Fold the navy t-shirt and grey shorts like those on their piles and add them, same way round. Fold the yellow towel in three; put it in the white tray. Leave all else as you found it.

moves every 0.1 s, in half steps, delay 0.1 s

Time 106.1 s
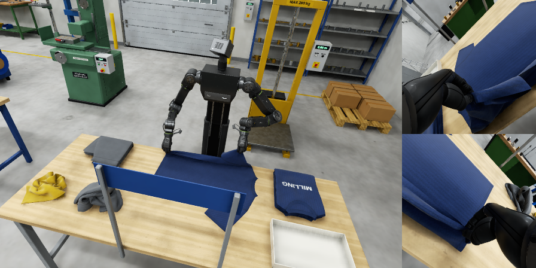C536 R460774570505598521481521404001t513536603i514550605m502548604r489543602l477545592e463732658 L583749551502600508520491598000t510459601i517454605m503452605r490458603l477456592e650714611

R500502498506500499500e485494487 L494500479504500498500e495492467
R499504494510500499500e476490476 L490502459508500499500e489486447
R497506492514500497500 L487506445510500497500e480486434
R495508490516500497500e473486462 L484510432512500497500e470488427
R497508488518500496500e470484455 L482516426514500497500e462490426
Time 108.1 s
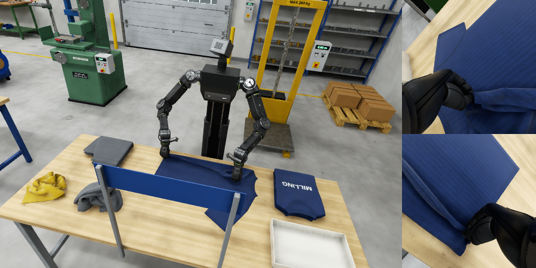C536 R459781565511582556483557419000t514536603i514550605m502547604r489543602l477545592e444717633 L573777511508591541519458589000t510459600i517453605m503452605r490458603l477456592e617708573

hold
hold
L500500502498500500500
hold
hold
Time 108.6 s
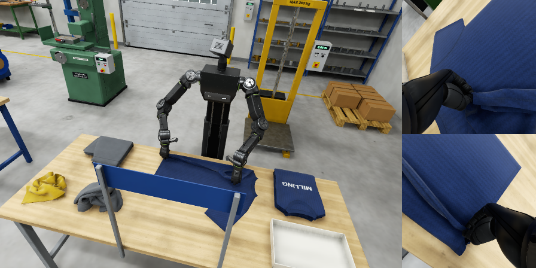C536 R459781565512582556484557420000t514536603i514550605m502547604r489543602l477545592e444717632 L573779510509591541518458589000t510459600i517453605m503452605r490458603l477456592e615708573

hold
hold
L502498504
hold
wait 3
L499500492
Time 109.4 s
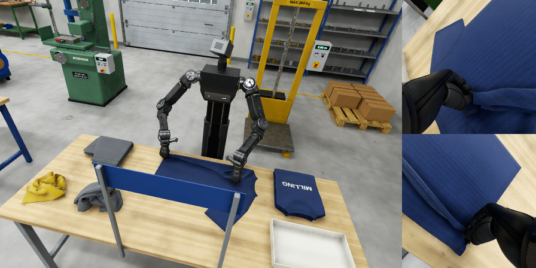C536 R459781565512582556484557420000t514536603i514550605m502547604r489543602l477545592e444717632 L573779510509591541518458589000t510459600i517453605m503452605r490458603l477456592e615708573

L498502482
L494504473
L494504471
L496502480
hold
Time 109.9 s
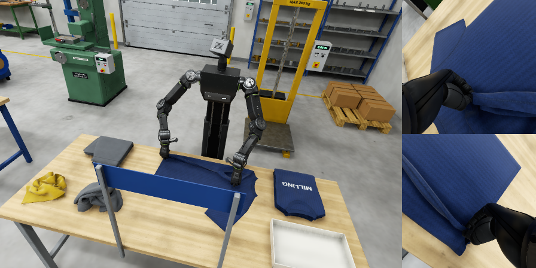C536 R459781565512582556484557420000t514536603i514550605m502547604r489543602l477545592e444717632 L572780506509591542518458589000t510459600i517453605m503452605r490458603l477456592e609707570

hold
hold
hold
hold
Rt503523488i503484494m501495498r500502500l500502500 Lt506483491i500514494m501507497r500498500l500498500
Rt500506497i503494498m501503500r500507500l500505500 Lt504499499i500502498m501499499r499491500l499495500
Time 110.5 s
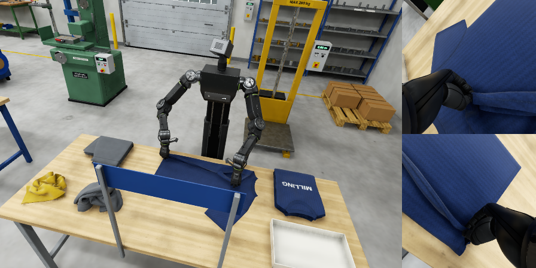C536 R459781565512582556484557420001t514536603i515550605m503547604r489544602l477546592e444717632 L572780505509591541518458589000t510459601i519454605m503451605r490457603l477456592e608707570

Rt499488501i502507500m501511501r500516501l500513500 Lt503518504i499490500m501491500r500486500l499488500
Rt498483501i501510500m501512501r500512500l500514500 Lt502523504i498486500m500489500r500484500l500485500
Rt498482501i501511500m500510500r501507499 Lt502524503i499486500m500490500r501490500l501488500
Rt499490501i501505500m500504500r500505499l500506499 Lt500511501i500493500m500495500l501493500
Rt500497500 Lt500503500i500499500m500499500
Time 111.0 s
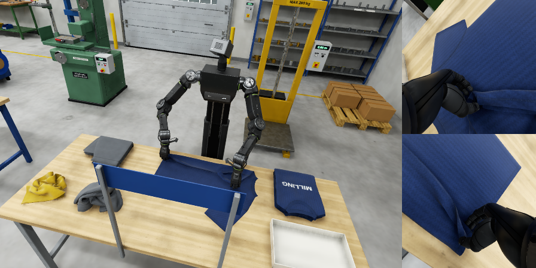C536 R459781565512582556484557420031t513517604i518561605m503561605r490559602l477561592e444717632 L572780505509591541518458589032t513483604i518438605m503439605r490440603l477439592e608707570

hold
Rt500501500 Lt500499500
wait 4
R502500502
R504498502
hold
R502498502
hold
